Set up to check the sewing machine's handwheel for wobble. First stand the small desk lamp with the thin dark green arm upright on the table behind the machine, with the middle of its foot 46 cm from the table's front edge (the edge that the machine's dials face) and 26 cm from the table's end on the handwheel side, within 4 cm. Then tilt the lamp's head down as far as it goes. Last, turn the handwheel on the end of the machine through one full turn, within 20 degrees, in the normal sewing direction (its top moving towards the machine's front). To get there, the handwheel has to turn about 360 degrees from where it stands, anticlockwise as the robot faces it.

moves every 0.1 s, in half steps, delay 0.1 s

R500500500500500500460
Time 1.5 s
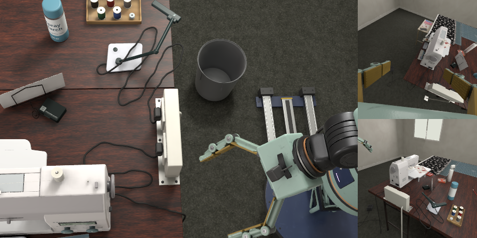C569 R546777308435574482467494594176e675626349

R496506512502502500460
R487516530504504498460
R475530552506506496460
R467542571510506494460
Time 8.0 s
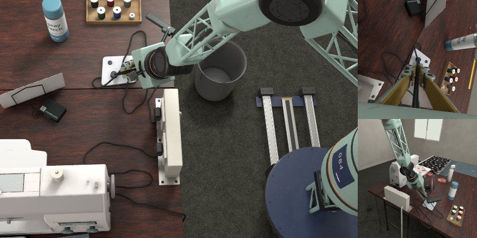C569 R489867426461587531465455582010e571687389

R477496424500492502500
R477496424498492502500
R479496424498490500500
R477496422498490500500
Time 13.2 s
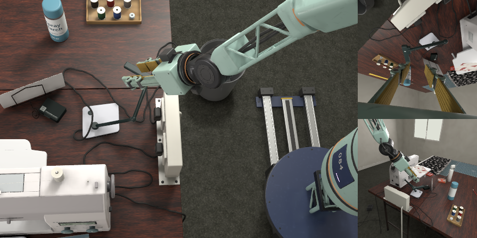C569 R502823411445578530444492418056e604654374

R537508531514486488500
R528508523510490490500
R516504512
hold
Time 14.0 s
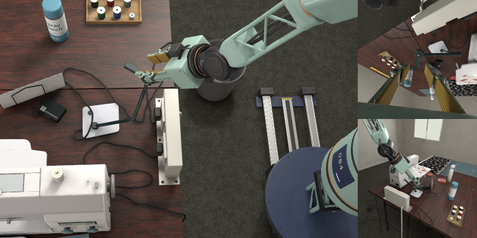C569 R506824415447579531449500414056e605653377

R476536516
R458560525
R451572529502498500500
R460558523
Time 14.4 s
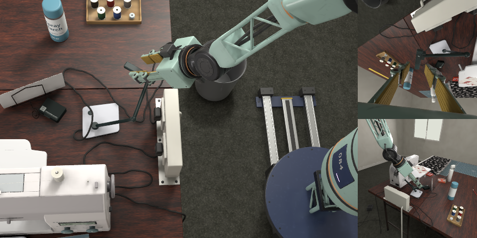C569 R498837420448579531449501414056e595662381

R476536514
R490512506
hold
hold
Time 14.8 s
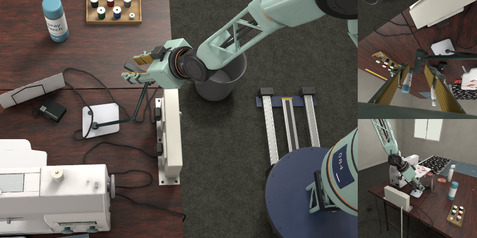C569 R496840421447579531449501414056e590666383

hold
hold
R500500500500500500460
R500500500500500500460
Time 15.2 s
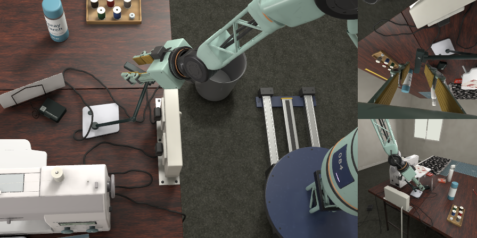C569 R496839421447579531450500414052e590666383

R500500500500500500460
R500500500500500500460
R500500500500500500468
hold
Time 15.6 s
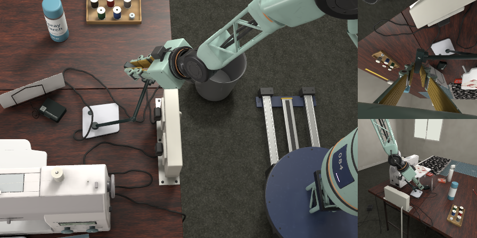C569 R496839421447579532450500414020e590666383

R500500500498500500500
R500500500494500504500
R500502500488500508500
R500502502482500510500
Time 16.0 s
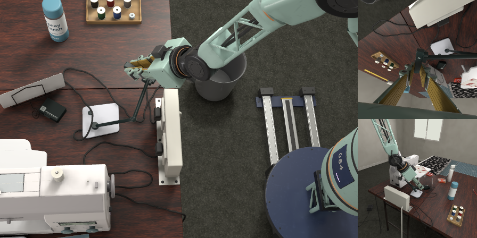C569 R496840421444579527450494414020e590666385

R500502502480500512500
R500502500480500512500
R500504500478500514500
R500504500476500516500
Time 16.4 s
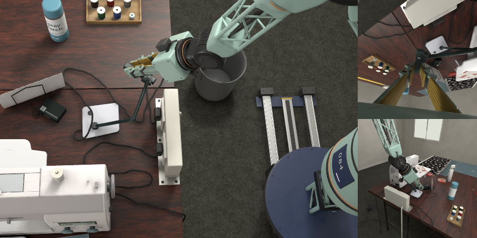C569 R496840421438577515451477416020e592667392

R500504500472500517500
R500504498470500519500
R500504500468500519500
R498504498466500521500
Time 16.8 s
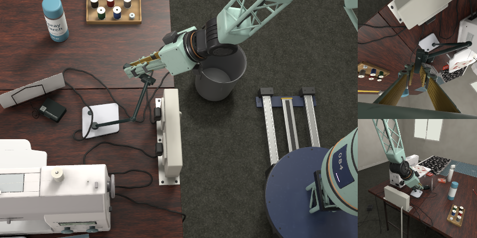C569 R496841421430571502454457422020e592670403

R498504498464498521500
R498504496464498521500
R498504496464498521500
R498504496464498523500
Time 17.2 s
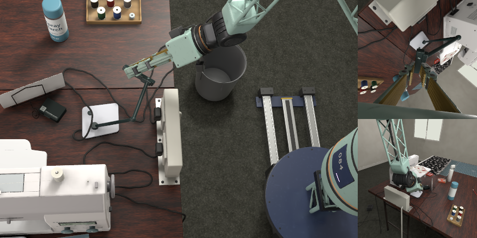C569 R496842421420558485463431438020e591678416

R498504498466500521500
R498502498474498515500
R498502500486498510500
R498500500492500506500
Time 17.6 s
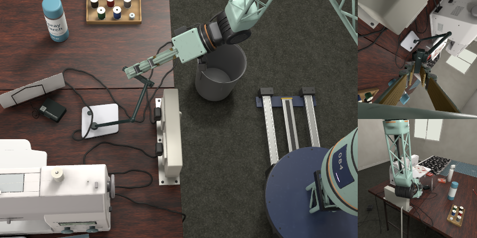C569 R496842420415548476470420448021e588686426

hold
hold
R496500500496500502540
R498500500496500502540
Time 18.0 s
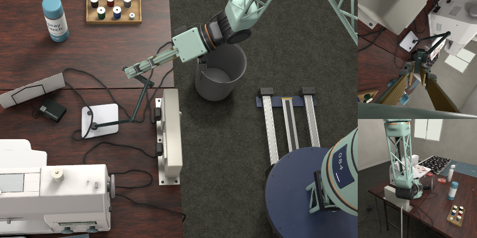C569 R496842420415547476470420448020e588687427

R498500500496500502540
R500500500498502502540
R500500502498502502540
R500500500500500500540
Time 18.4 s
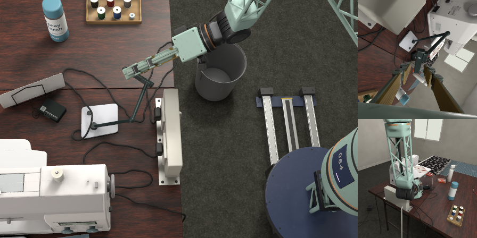C569 R495842420415546476470419449062e588687427

R500500500500500500500
hold
R502498504
R510488518500502502500
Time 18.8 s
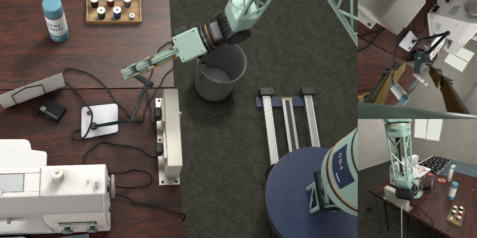C569 R496842420415546476470419449088e588687427

R519472534498508502500
R529458549492516502500
R531446553486524504500
R531430551482528508500
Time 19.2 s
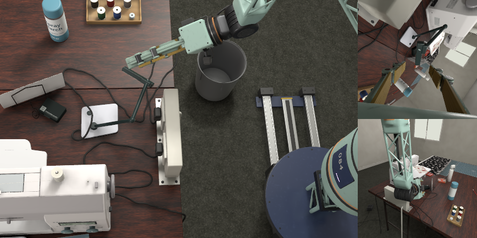C569 R501834429412544483467416457088e595682430

R527418537480530510500
R516406504478526512500
R503406472478522514500
R489416442476518514500
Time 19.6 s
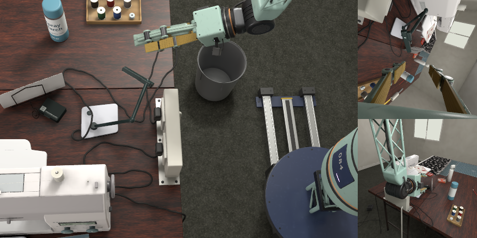C569 R504816432407536493467409477088e603670423

R482430422474516513500
R480450406470514511500
R480468398470512509500
R480486392468510509500
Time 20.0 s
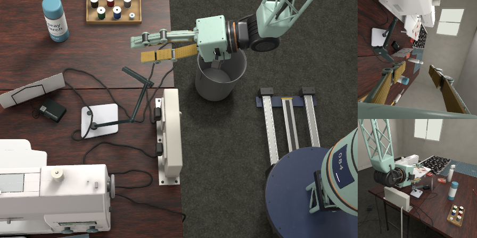C569 R501805414404529497471404500088e601664407

R482500390468508507500
R484512390468508505500
R484516390470506505500
R484518392470506505500
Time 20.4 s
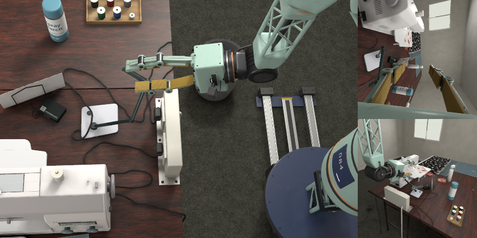C569 R498806392403525497475406523088e591667391

R486518394472506505500
R488518392474506505500
R488522392474504505500
R490526394476504504500
